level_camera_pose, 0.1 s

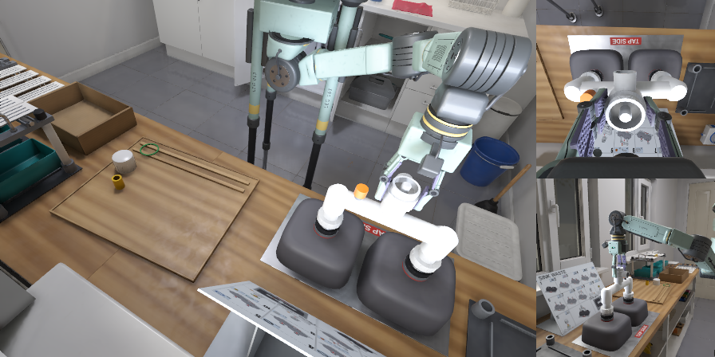R 274 384 352, 0 100 0, 88 0 -47, 56. Base. Camera 659, 5 72 69, 100 -7 0
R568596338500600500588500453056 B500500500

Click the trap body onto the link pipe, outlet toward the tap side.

R568597338500600500588500453046
